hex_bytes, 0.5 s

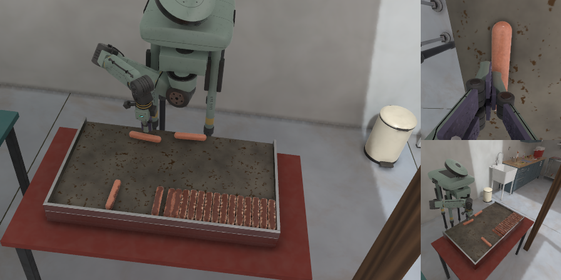R -162 1228 1379, 4 99 14, -18 15 -97, 0. Base. Camera 1284, 6 68 73, 100 -9 0

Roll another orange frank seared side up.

7F184E8B684F7F3805FFC800800800
